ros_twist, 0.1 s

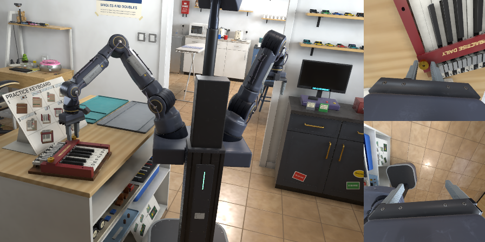R 285 -426 1108, 0 0 -100, 0 -100 0, 110. L -57 603 929, 0 0 -100, -84 54 0, 32. Base. Camera -1402 216 1544, 93 -8 -35, -5 -100 8

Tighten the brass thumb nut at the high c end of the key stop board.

right_twist: {linear: {x: 0.000, y: 0.000, z: 0.000}, angular: {x: 0.00, y: 0.00, z: 0.00}}
right_gripper: {position: 0.110}
left_twist: {linear: {x: 0.000, y: 0.000, z: 0.000}, angular: {x: 0.00, y: 0.00, z: 0.00}}
left_gripper: {position: 0.000}
cmd_vel: {linear: {x: 0.000, y: 0.000}, angular: {z: 0.00}}
